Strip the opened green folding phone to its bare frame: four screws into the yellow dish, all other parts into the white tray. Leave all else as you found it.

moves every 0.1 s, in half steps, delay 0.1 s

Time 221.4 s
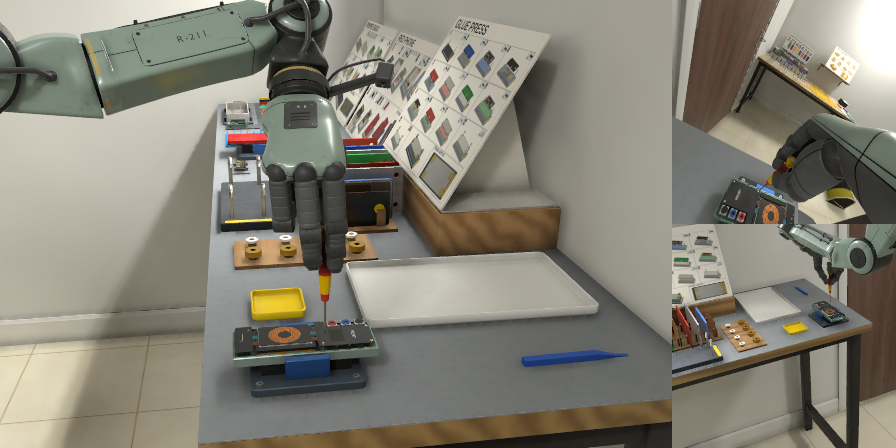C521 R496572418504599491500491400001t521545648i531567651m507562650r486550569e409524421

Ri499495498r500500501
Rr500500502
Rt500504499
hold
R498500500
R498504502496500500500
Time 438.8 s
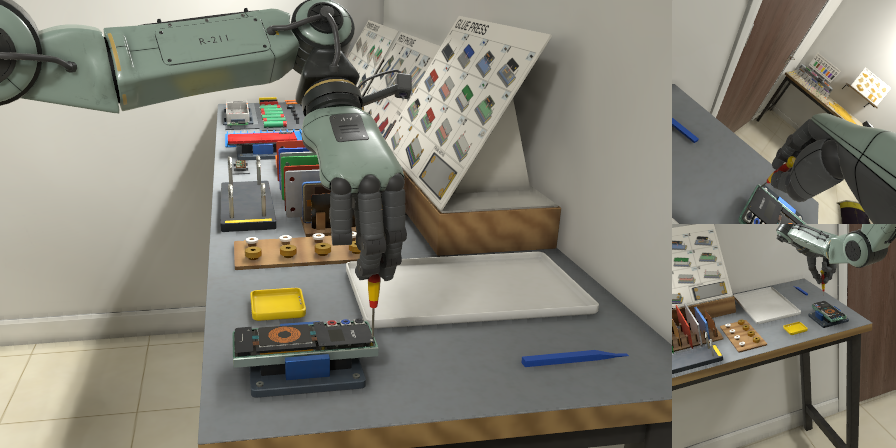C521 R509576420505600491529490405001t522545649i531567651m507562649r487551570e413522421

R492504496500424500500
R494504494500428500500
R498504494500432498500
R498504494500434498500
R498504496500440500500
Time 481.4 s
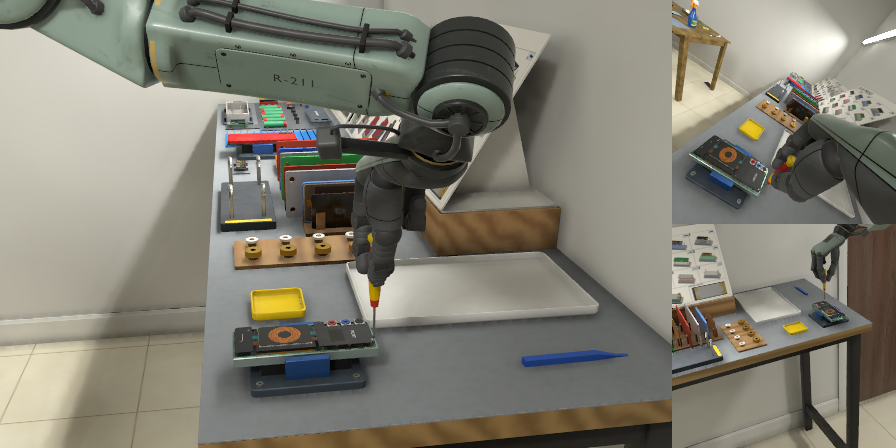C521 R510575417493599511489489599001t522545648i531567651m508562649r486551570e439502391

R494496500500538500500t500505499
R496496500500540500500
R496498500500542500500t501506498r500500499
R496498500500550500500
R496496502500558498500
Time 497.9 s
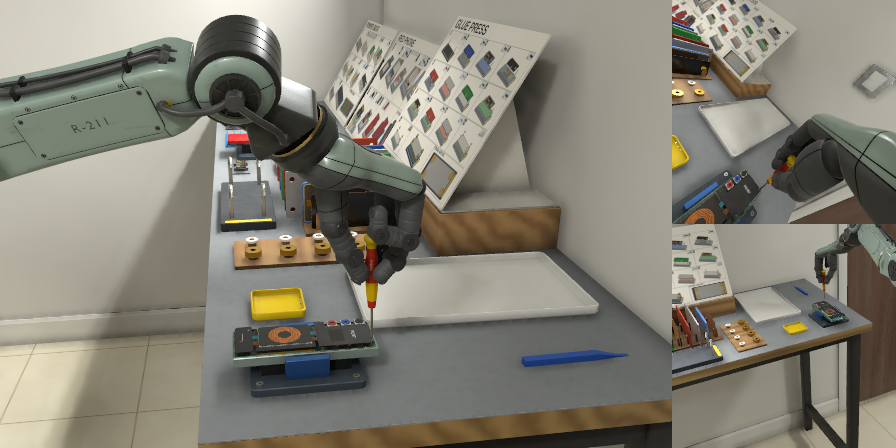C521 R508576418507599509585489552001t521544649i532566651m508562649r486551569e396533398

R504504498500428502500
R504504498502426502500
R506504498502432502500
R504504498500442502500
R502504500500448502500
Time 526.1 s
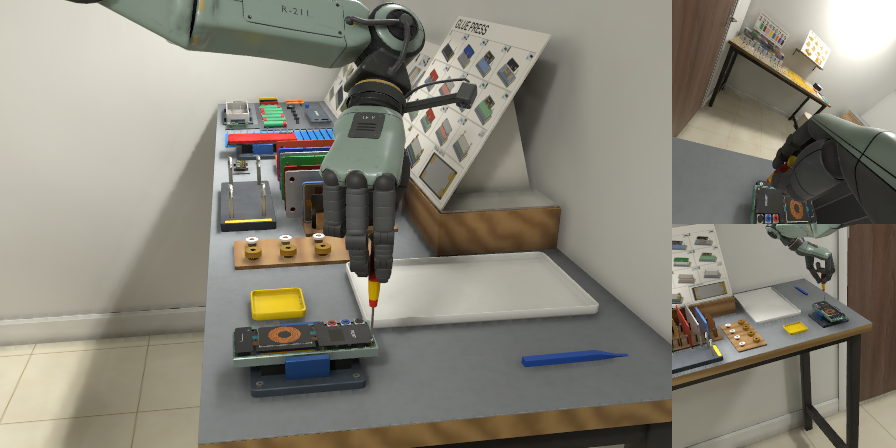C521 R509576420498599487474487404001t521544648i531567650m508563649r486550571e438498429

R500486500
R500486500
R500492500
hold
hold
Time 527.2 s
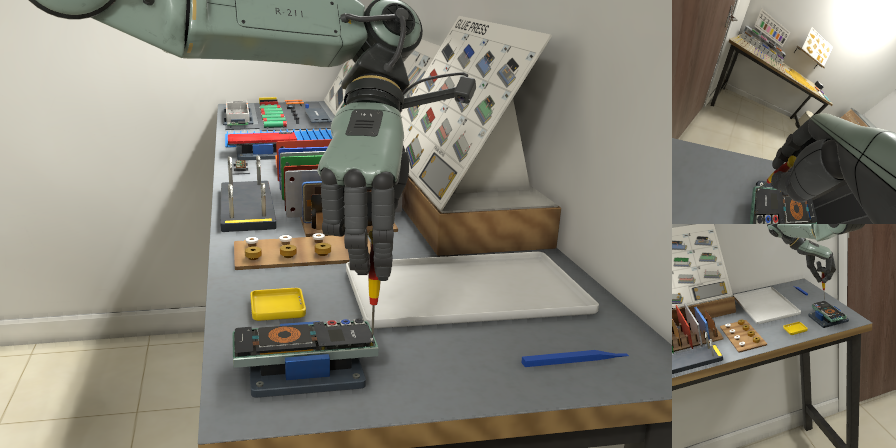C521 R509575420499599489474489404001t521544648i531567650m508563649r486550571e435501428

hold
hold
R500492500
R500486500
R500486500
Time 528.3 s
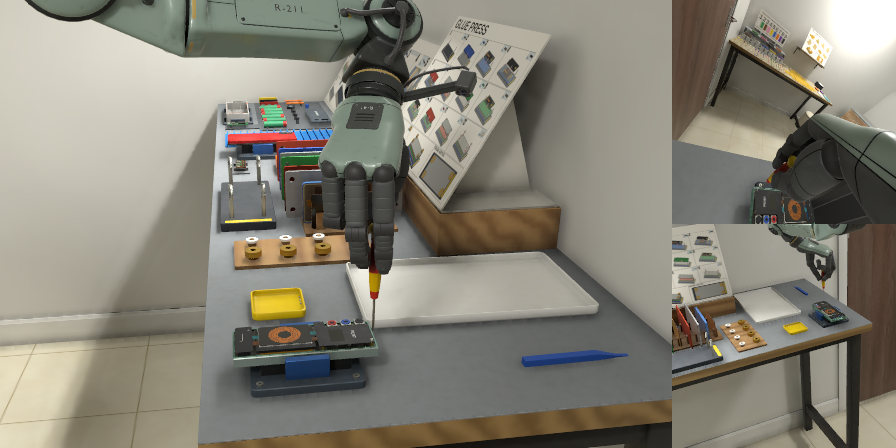C521 R509573420499599489474489404002t521544648i531567650m508563649r486550571e435502428

R498512500
R500508502
hold
R500502500
hold
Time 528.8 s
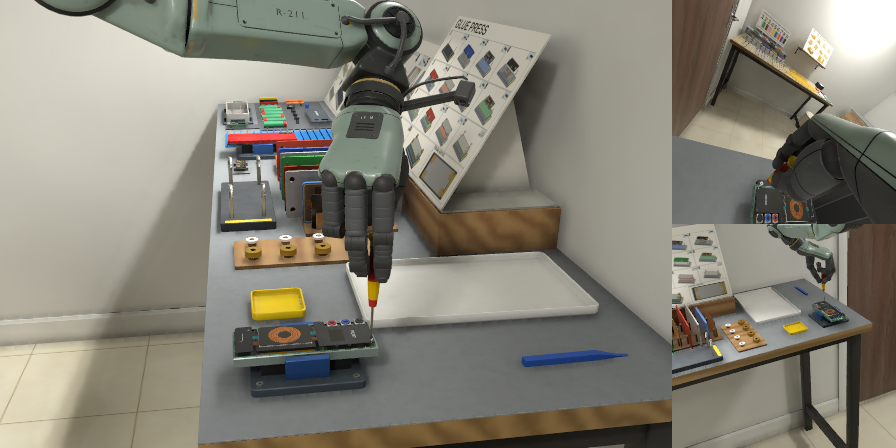C521 R509576420498599489475489404002t521544648i531567650m508563649r486550571e436501428

hold
hold
R502492500
R500484500
R500486500
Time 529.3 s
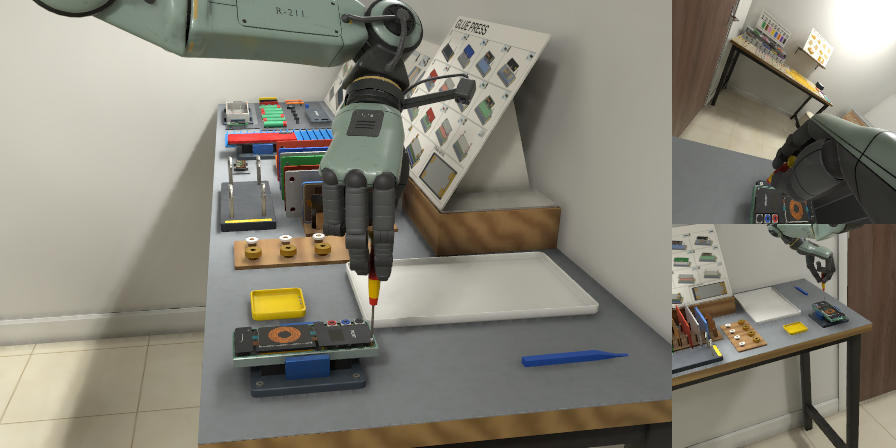C521 R509575420499599489475489404002t521544648i531567650m508563649r486550571e436501428

R498492500
hold
hold
hold
R502508500
R502514500500502502500
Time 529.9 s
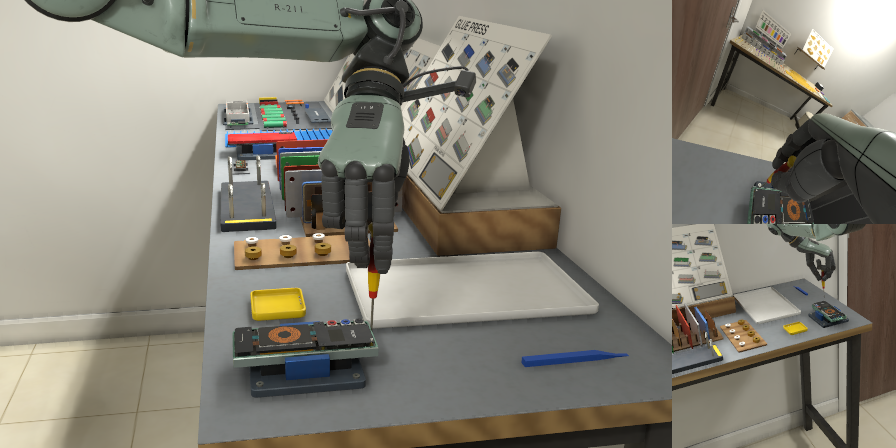C521 R509573420499599489475489404002t521544648i531567650m508563649r486550571e435502428

R500514500
R500510500500500500500
R500506500
Rt501505499
hold
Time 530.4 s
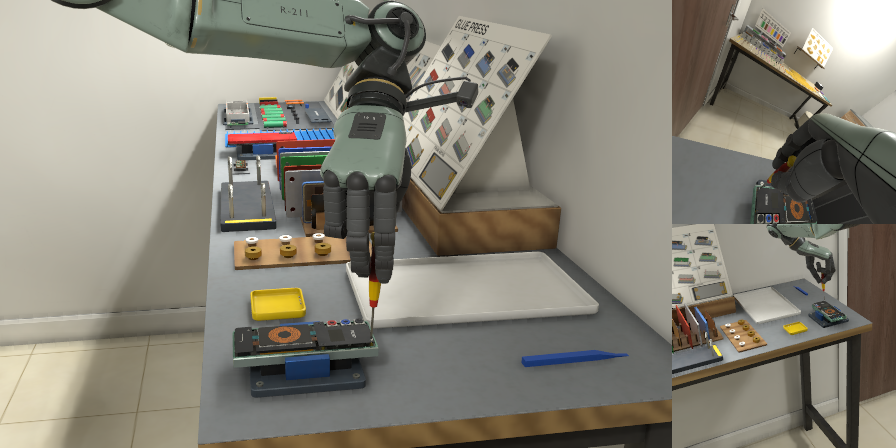C521 R510576420498599489474489404001t521544648i531567650m508563649r486550571e437499429

hold
R500504500500486500500t501506498i499494498
R498504500500470500500r500501499
R494502500500464500500
R494504500500458500500r500501498
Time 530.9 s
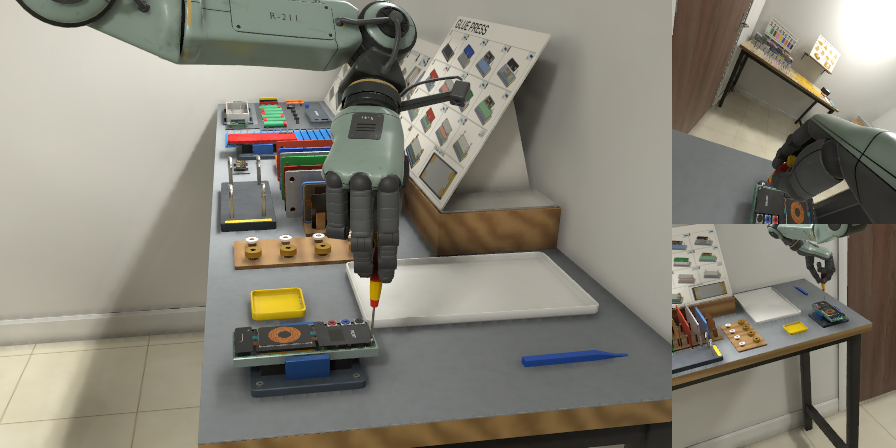C521 R510576420499599489485489402001t522545648i531567650m508563649r486550571e432505428

R496504500500452500500i498493498
R496504498500450500500
R494504498500448498500
R494504498500440498500
R492504498500430500500
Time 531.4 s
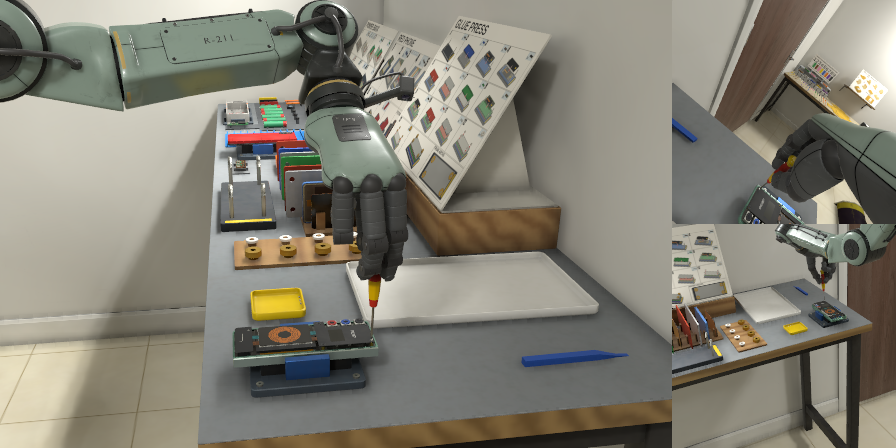C521 R509576420504599490528489405001t522545648i531567650m508563649r486551569e414521422

R492504496500426500500
R494504494500430498500
R496504494500434498500
R498504496500436500500
R498504496500438500500
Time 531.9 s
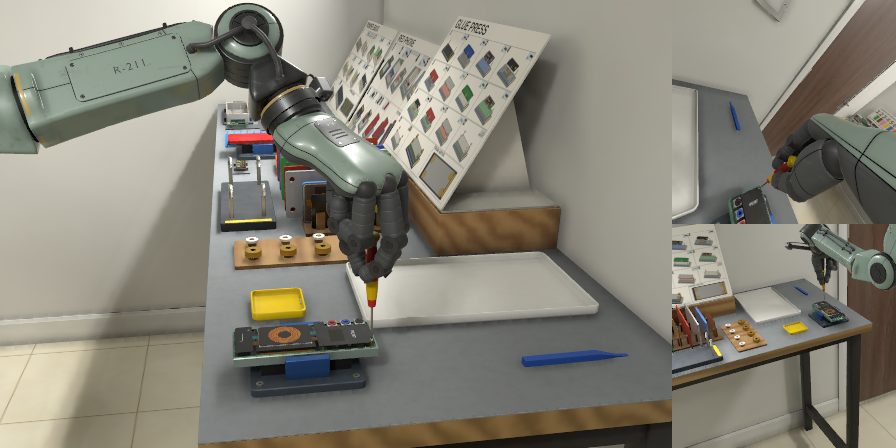C521 R508576420509599494580489442001t522545648i531567650m508563649r486551569e394533411

R498504494502442498500
R498504494502446498500
R498504494500446500500
R498504494500446500500
R500504494502446500500
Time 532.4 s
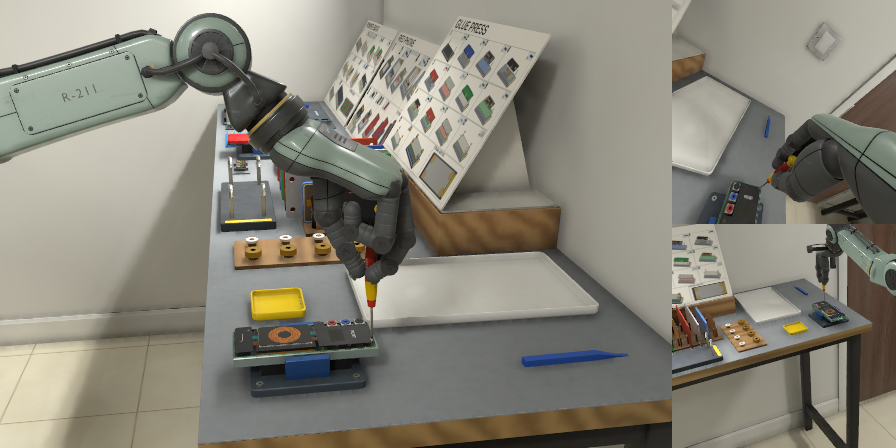C521 R507576419511599500599489492001t522545648i531567650m508563649r486551569e387535404

R500504496502448500500
R500504494500448500500
R502504494500446500500
R504504496502442500500
R504504496502440500500
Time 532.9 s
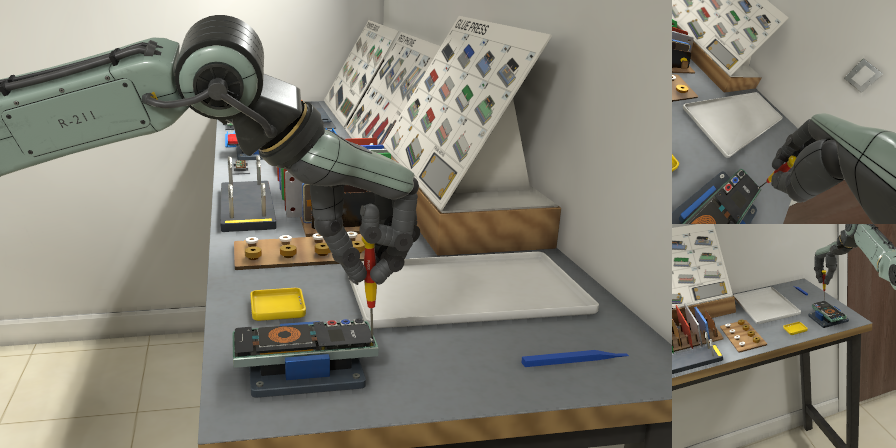C521 R508576418510599505590489541001t521545648i531567650m508563649r486551569e391534400

R502504494500438502500
R502504494500436502500
R504504496500430502500
R506504496500428502500
R506504498500436502500
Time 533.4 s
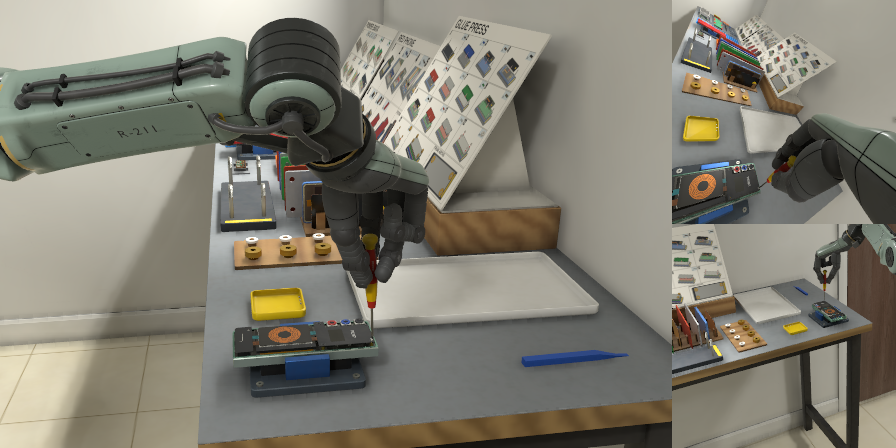C521 R508576417506599510551489585001t521545648i531567650m508563649r486551569e409527394

R504504498500446502500
R504504498500450502500
R504504500500452500500
R504504500500456500500
R502504500500462502500
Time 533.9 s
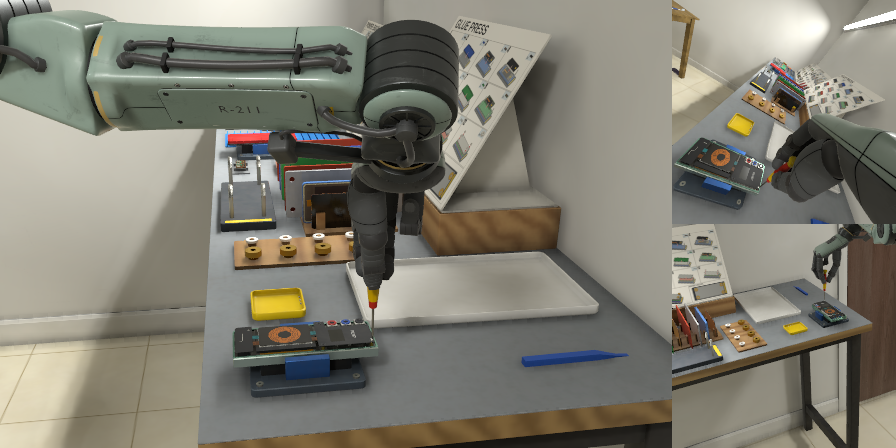C521 R509576417500599511501489599001t521545648i531567650m508563649r486551569e430512391

R502504500500468502500
R502502502500474500500
R500502502500484500500
R498502500498496500500
R500496498498508500500
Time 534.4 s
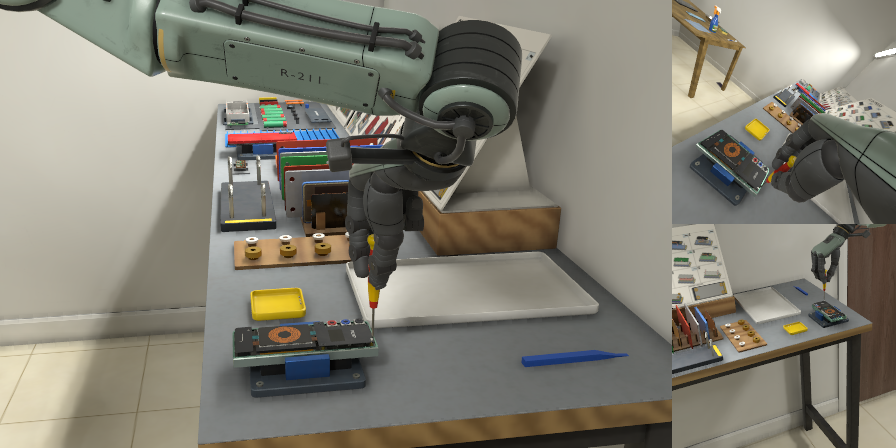C521 R510576417496599512475488596001t522545648i531567650m508563649r486551569e443497391

R498490500500518500500i498494498
R498488500500530500500t501504499i499495498r500500501
R494494500500538500500t501505499i499494498r500499501
R494498500500540500500
R496498500500540500500t501506498i498494498
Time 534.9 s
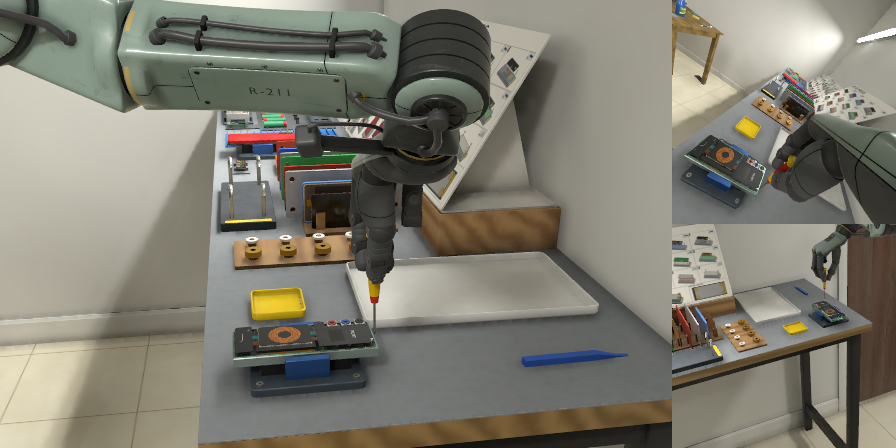C521 R509574417498599511496489599001t521544648i532567650m508563649r486551570e432509391

R498496500500544498500m500499500r500500499
R496496502500552498500t501506498
R494496502500558500500r500501499
R494496502500562500500
R496498504500564498500
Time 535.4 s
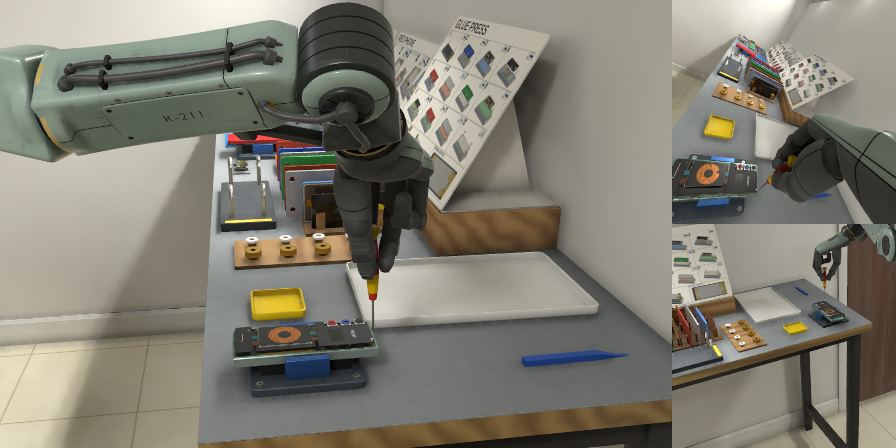C521 R509573417503599510541489591001t522545648i531567650m508563649r486550569e414524393

R496500504500564498500
R496500504500562498500
R496500504500562498500
R498500504500560500500
R498502504498556500500
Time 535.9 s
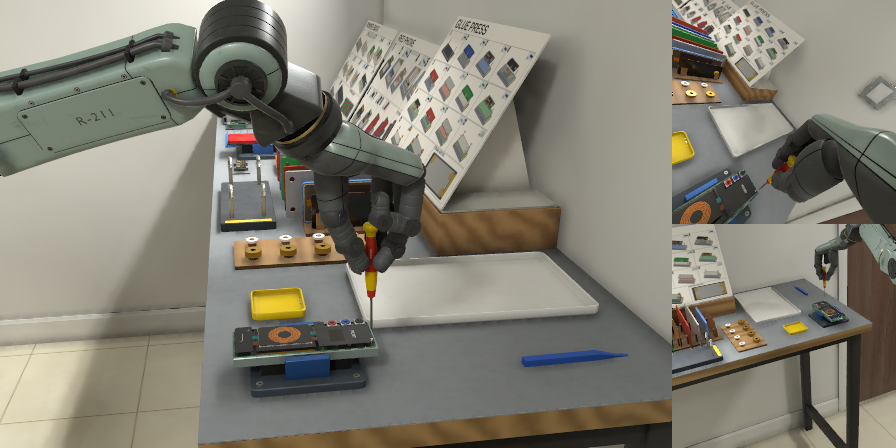C521 R508572418509599507585489551001t522545648i531567650m508562649r486551569e395533398

R500502506498554498500
R500500506498554498500
R500502504498554500500
R500500504498552500500
R500502506498552500500
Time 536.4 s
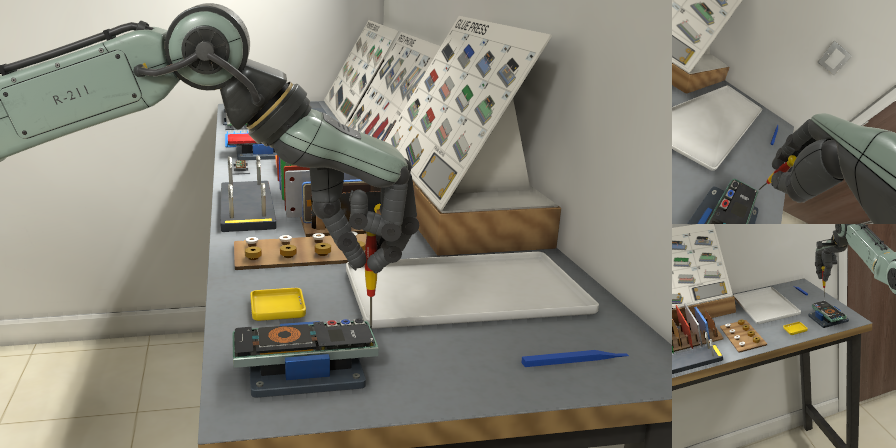C521 R508572418512599502599488501001t522545648i531567650m508562649r486551569e387536403

R502502506498554500500
R502502506498556502500
R502500504498560502500
R502500504498564502500
R504500506498566502500
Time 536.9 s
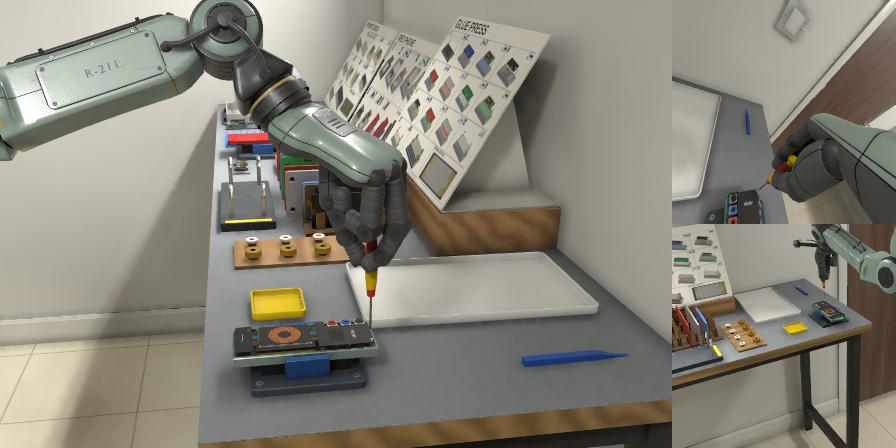C521 R507573419511599496586489450001t522545648i531567650m508562649r486551569e392534409

R506500506498570502500
R506500504498572502500
R506498504498572502500
R504498502500566502500
R504498502500556502500
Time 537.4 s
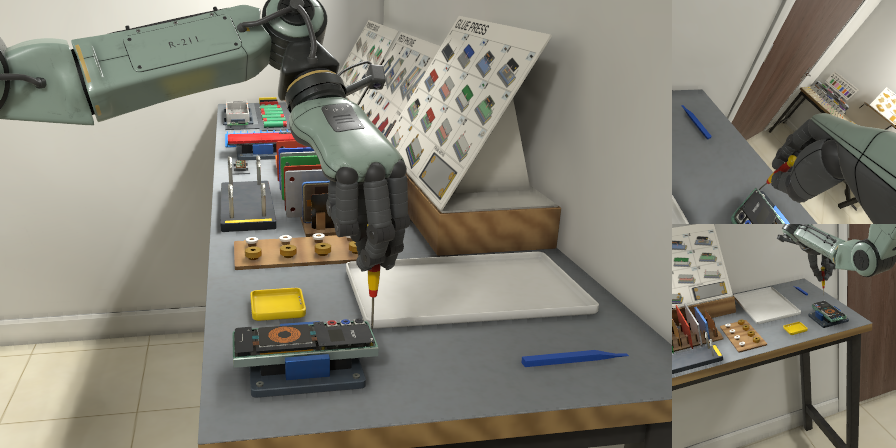C521 R509573420506599490536489408001t522545648i531567650m508562649r486551569e410524420

R504500500500550504500
R504498500500550504500
R502498502500548502500
R502500502500540502500
R502502500500530502500
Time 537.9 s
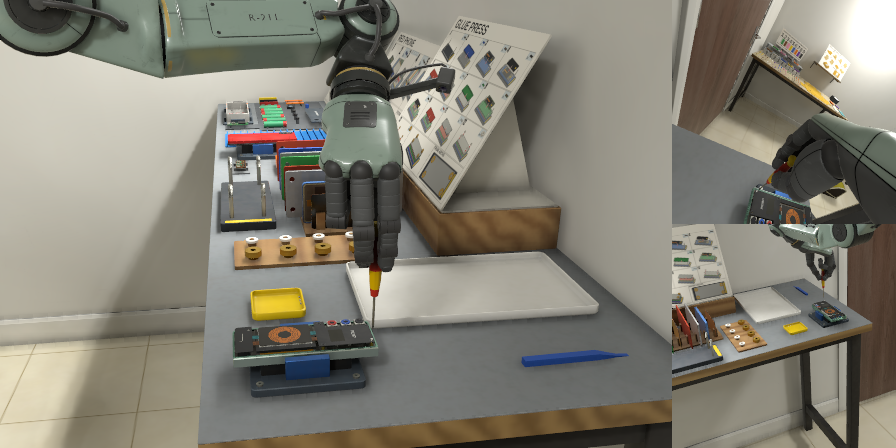C521 R509573420500599489487489401001t522545648i531567650m508562649r486551569e429508427

hold
R500500500500504500500
R498500500t501504499m500501500
Ri499495498r500499501
R500500500r500499502
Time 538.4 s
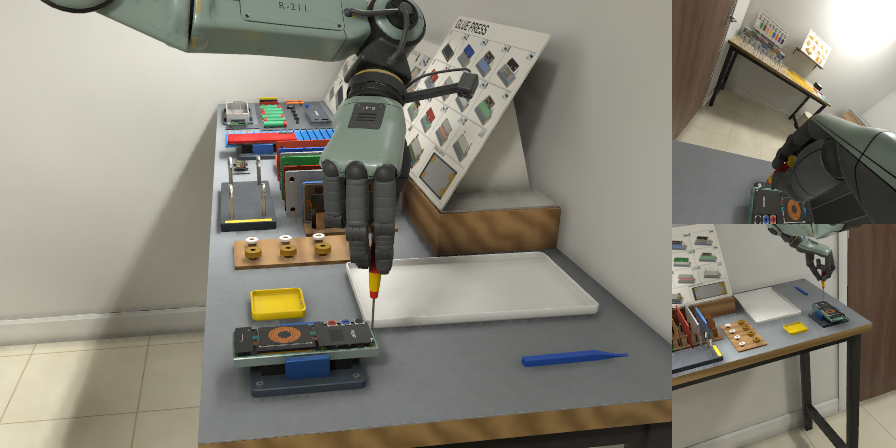C521 R509573420498599488474488404001t522545648i531567650m508562649r486551569e436500428

hold
hold
R500504500500498498500
R498506500498498496500
R498508500
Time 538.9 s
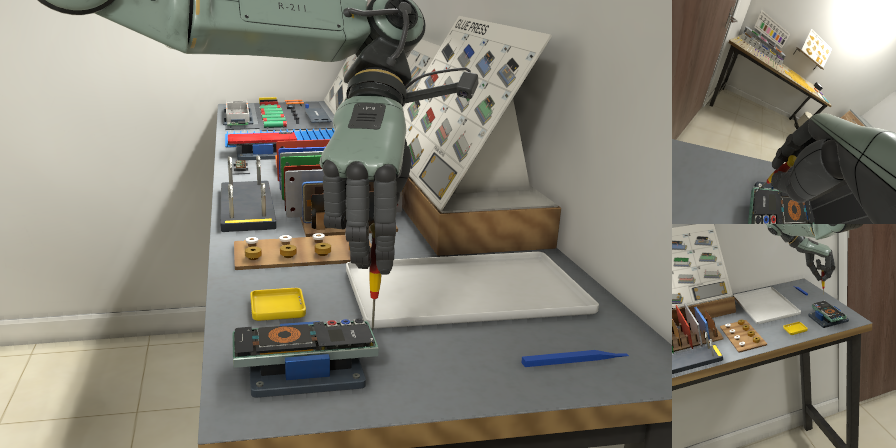C521 R510574420499599488474488404001t521544648i532567650m508563649r486550571e436501428

R500510500
R500510500
R500506498
hold
hold
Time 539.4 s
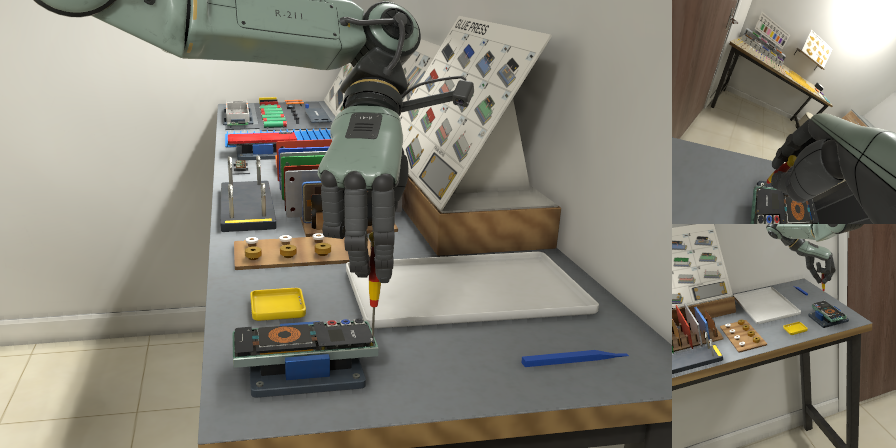C521 R509576420500599487474488404001t521544648i532567650m508563649r486550571e435501429

hold
R500492502
R500486500
R500486500
R498492500
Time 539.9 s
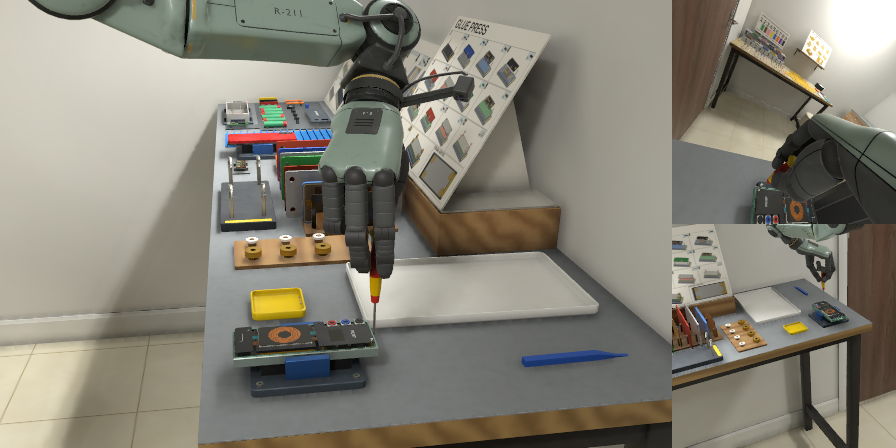C521 R509574420500599488474488404001t521544648i532567650m508563649r486550571e435502428

hold
hold
hold
R502506500500500502500
R502512502
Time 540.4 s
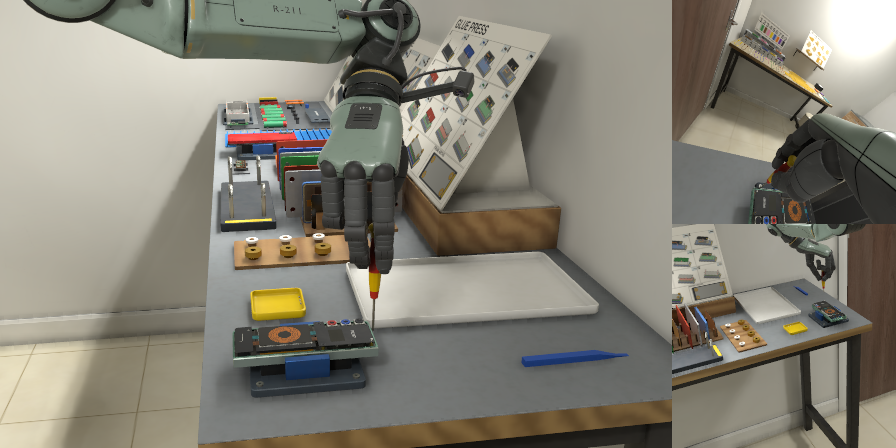C521 R509573420500599487474488404001t521544648i532567650m508563649r486550571e434502428

R500512502498502502500
R500508500
R500504500500500500500
hold
hold
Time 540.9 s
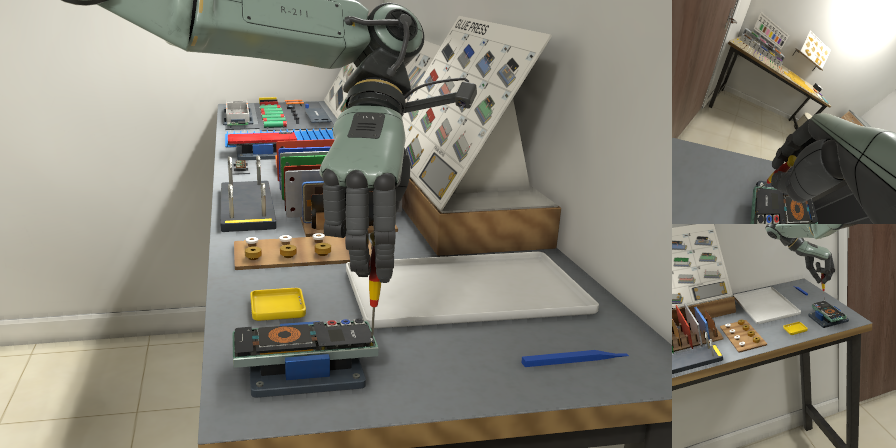C521 R509576420498599487474487404001t521544648i532567650m508563649r486550571e437498429

hold
hold
R500492500
R500484500
R500486500
R500492500
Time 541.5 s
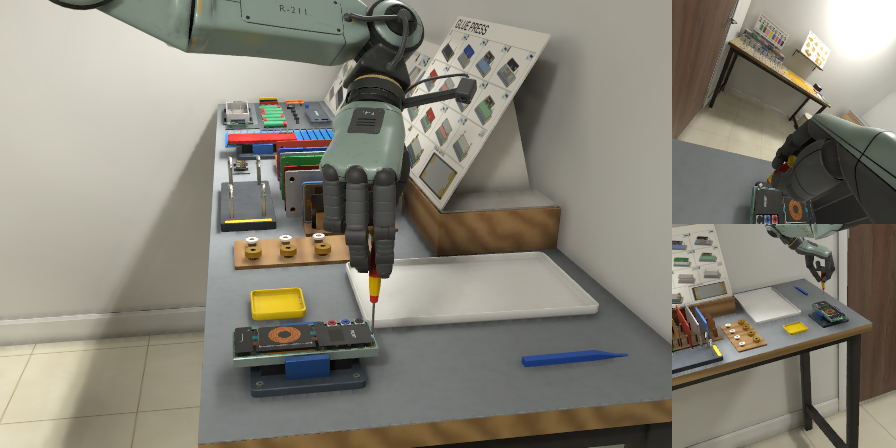C521 R509574421498599487474487404001t521544648i532567650m508563649r486550571e436500429

hold
hold
hold
R494500504500488498500
R490498506500476496500
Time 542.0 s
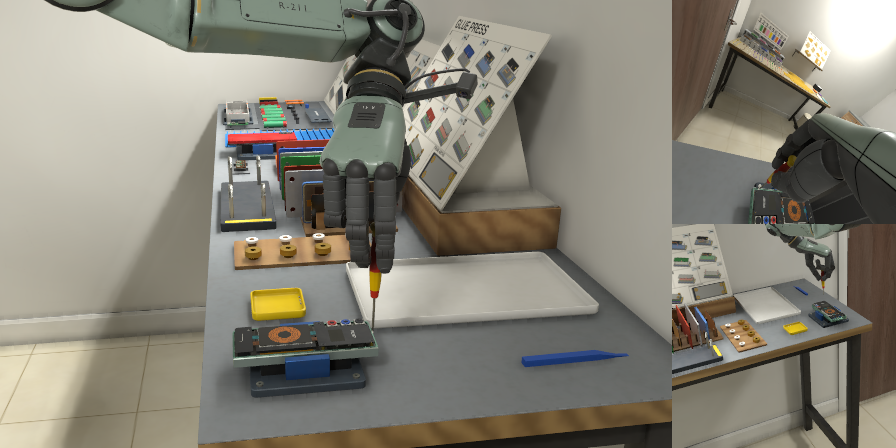C521 R510573421498599487474487404001t521544648i532567650m508563649r486550571e436500429

R486500506500474494500
R486498508498472494500t501505499i498494499
R484500509498466494500t501506498i498494498
R482500509498460492500i498493498r500500499
R480500507498458492500
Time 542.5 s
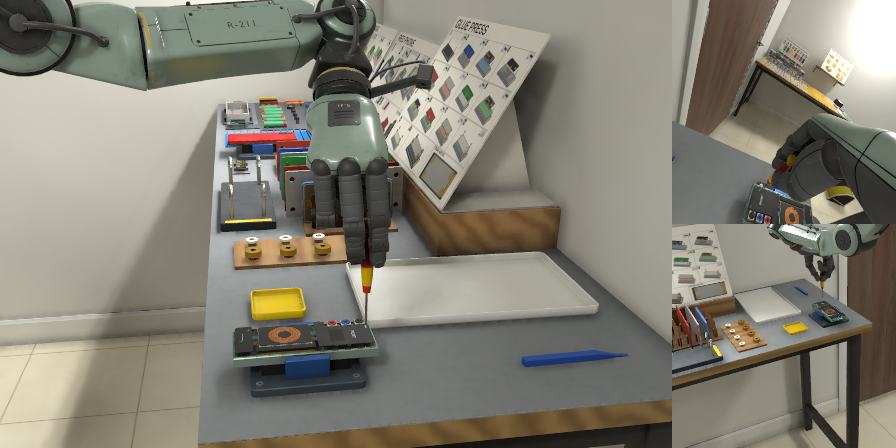C521 R507573423506599487499487401001t522545648i531567651m508563649r486550571e420516426

R478498507498458492500r500501498
R471498517498452492500
R463500529498446490500
R451500542498444488500
R434500564498446490500
